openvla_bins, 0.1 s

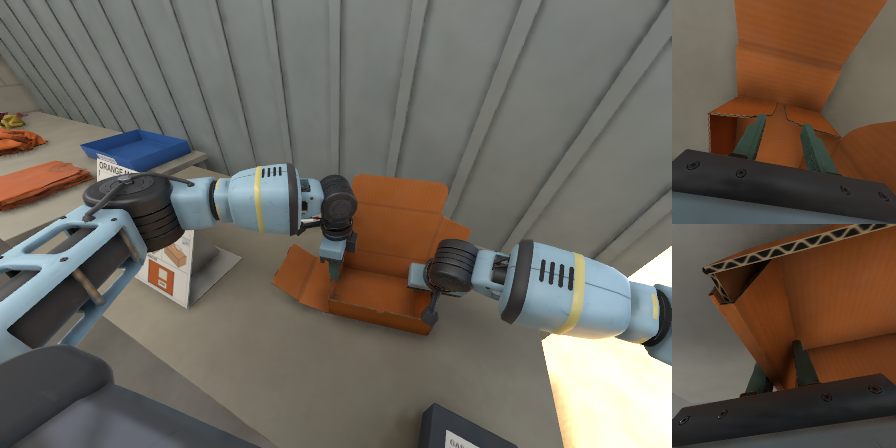R 224 165 569, 10 45 89, -97 -14 18, 24. L 3 107 567, 1 75 66, 25 -64 72, 46. Base. Camera 534, 0 -77 -64

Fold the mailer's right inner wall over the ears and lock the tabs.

129 128 127 128 128 128 32 128 128 128 128 128 128 109 128 128 128
